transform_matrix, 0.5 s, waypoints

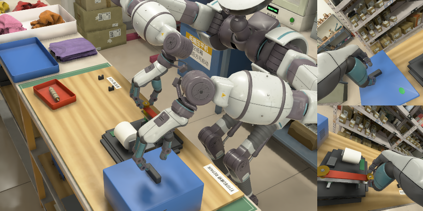R 671 72 982, 0 0 -100, 92 -38 0, 15, tips 14 39 152, 30 77 153, 5 72 154. L 846 404 1046, 0 0 -100, -100 5 0, 42, tips 21 -26 153, 30 -89 154, 6 -89 154. Base. Camera 1303 1100 1815, -46 -68 -57, -84 54 3
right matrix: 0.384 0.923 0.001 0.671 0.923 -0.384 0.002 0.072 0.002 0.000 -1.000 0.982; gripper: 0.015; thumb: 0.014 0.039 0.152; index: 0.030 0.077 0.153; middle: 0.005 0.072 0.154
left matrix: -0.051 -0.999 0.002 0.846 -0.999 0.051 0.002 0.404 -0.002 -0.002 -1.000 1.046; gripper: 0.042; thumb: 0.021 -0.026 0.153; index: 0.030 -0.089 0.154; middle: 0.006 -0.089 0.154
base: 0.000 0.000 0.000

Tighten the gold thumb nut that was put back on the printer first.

right matrix: 0.487 0.874 -0.001 0.671 0.874 -0.487 0.003 0.072 0.002 -0.002 -1.000 0.983; gripper: 0.000; thumb: 0.031 0.081 0.133; index: 0.029 0.052 0.144; middle: 0.006 0.059 0.148
left matrix: -0.059 -0.998 0.007 0.846 -0.998 0.059 -0.001 0.404 0.001 -0.007 -1.000 1.046; gripper: 0.043; thumb: 0.022 -0.026 0.153; index: 0.030 -0.090 0.154; middle: 0.005 -0.090 0.154
base: 0.000 0.000 -0.001
